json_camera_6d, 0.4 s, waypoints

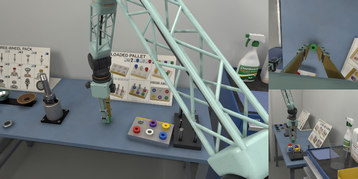R -149 144 1155, 3 82 57, 17 -56 81, 36. Base. Camera 816, -2 -83 -56
{"arm": {"position": [-0.149, 0.144, 1.155], "rotation": [-0.985, -0.074, 0.158, 0.173, -0.562, 0.809], "gripper": 0.036}, "base": [0.000, 0.000, 0.000]}

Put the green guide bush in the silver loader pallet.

{"arm": {"position": [-0.123, 0.131, 1.139], "rotation": [-0.985, -0.074, 0.159, 0.173, -0.562, 0.809], "gripper": 0.027}, "base": [0.000, 0.000, 0.000]}
